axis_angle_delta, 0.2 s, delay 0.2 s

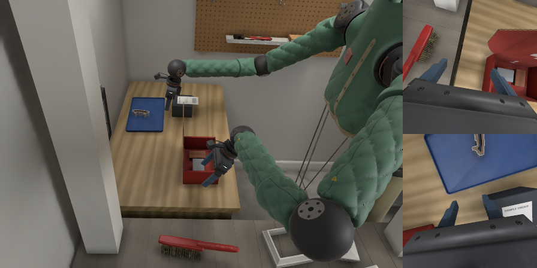R 839 -321 897, 21 1 -98, 2 -100 -1, 56. L 634 190 940, 56 3 -82, 7 -100 0, 100. Base. Camera 663 1015 1771, 0 -79 -62, -100 -4 6

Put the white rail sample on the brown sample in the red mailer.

right position: 9.6 -3.5 -0.1; rotation: -0.04 -0.04 -1.00 2.7
left rotation: -0.99 -0.05 -0.15 0.1
base: 0.0 0.0 0.0
